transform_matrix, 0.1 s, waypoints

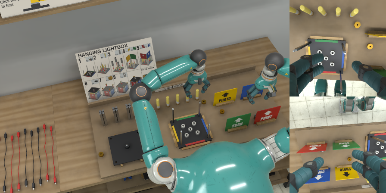R 300 -266 304, 4 6 -100, 1 100 6, 49, tips 0 -34 146, 12 33 146, -12 33 146. L 471 -37 226, 0 0 -100, 1 -100 0, 49, tips 0 34 145, 12 -33 146, -12 -33 146. Base. Camera -558 350 1549, 63 -8 -77, -22 -97 -8
right matrix: -0.999 0.012 0.042 0.300 0.015 0.998 0.064 -0.266 -0.041 0.065 -0.997 0.304; gripper: 0.049; thumb: 0.000 -0.034 0.146; index: 0.012 0.033 0.146; middle: -0.012 0.033 0.146
left matrix: 1.000 0.009 0.000 0.471 0.009 -1.000 0.000 -0.037 0.000 0.000 -1.000 0.226; gripper: 0.049; thumb: 0.000 0.034 0.145; index: 0.012 -0.033 0.146; middle: -0.012 -0.033 0.146
base: 0.000 0.000 0.000

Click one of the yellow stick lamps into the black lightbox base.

right matrix: -0.998 0.007 0.054 0.305 0.011 0.996 0.084 -0.276 -0.054 0.084 -0.995 0.304; gripper: 0.050; index: 0.012 0.033 0.147; middle: -0.012 0.033 0.147
left matrix: 1.000 0.000 0.000 0.471 0.000 -1.000 0.000 -0.037 0.000 0.000 -1.000 0.226; gripper: 0.050; index: 0.012 -0.033 0.147; middle: -0.012 -0.033 0.147
